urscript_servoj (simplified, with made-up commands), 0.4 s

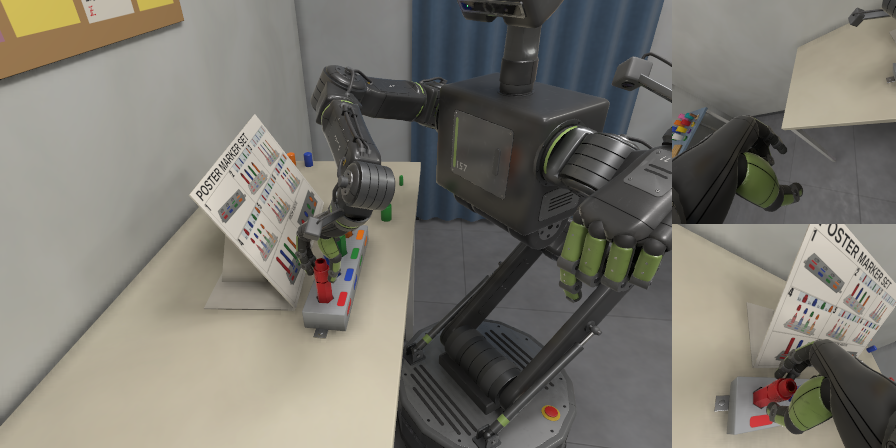R joints 110 -10 -108 71 94 -107 141, 481 37 108, 0 0 -100, 38 -92 0, 31, tips 16 23 124, 24 68 126, 6 68 125, -11 43 56, -22 42 51. L joints 130 88 -79 109 98 -102 18, 340 431 300, 0 0 -100, -100 9 0, 27, tips 15 -17 125, 15 -75 125, 6 -44 74, -10 -41 66, -21 -39 59. Torso joints 279. Base. Camera 700 627 599, -34 -78 -53, -89 44 -8
right: servoj([1.9263, -0.1677, -1.8882, 1.2411, 1.6388, -1.8633, 2.4628])
right: rq_move(173)
right: set_thumb([0.016, 0.023, 0.124])
right: set_index([0.024, 0.068, 0.126])
right: set_middle([0.006, 0.068, 0.125])
right: set_ring([-0.011, 0.043, 0.056])
right: set_little([-0.022, 0.042, 0.051])
left: servoj([2.2725, 1.5402, -1.3850, 1.8983, 1.7035, -1.7849, 0.3114])
left: rq_move(182)
left: set_thumb([0.015, -0.017, 0.125])
left: set_index([0.015, -0.075, 0.125])
left: set_middle([0.006, -0.044, 0.074])
left: set_ring([-0.010, -0.041, 0.066])
left: set_little([-0.021, -0.039, 0.059])
set_torso([0.279])
set_base([0.000, 0.000, 0.0000])

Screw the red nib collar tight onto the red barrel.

right: servoj([1.8456, 0.0922, -1.7163, 1.6582, 1.2347, -1.6663, 1.9452])
right: rq_move(170)
right: set_thumb([0.015, 0.024, 0.124])
right: set_index([0.024, 0.070, 0.125])
right: set_middle([0.006, 0.069, 0.125])
right: set_ring([-0.010, 0.041, 0.062])
right: set_little([-0.021, 0.040, 0.055])
left: servoj([2.2735, 1.5379, -1.3837, 1.8952, 1.7040, -1.7872, 0.3109])
left: set_index([0.015, -0.076, 0.125])
left: set_ring([-0.010, -0.041, 0.065])
set_torso([0.278])
set_base([0.000, 0.000, 0.0001])
